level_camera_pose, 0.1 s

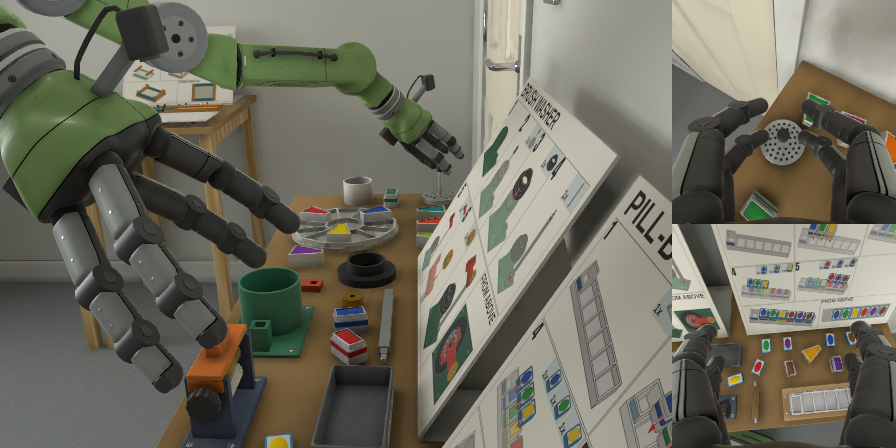R -70 161 356, 70 71 -13, -18 0 -98, 126, tips 18 -74 147, 18 74 147, -18 74 147, -18 -74 147. L 183 316 1201, 65 71 28, 40 0 -92, 32, tips 18 24 147, 18 -24 147, -18 -24 147, -18 24 147. Base. Camera 1197, -2 34 94, 100 5 0
R483540339570571487482500402126t500500500i500500500m500500500r500500500 L546579550565571528540500408032t500500500i500500500m500500500r500500500 B500500500

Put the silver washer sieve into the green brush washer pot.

R482540339 L546579550565571528540500408030t500498500i500501500m500501500r500499500
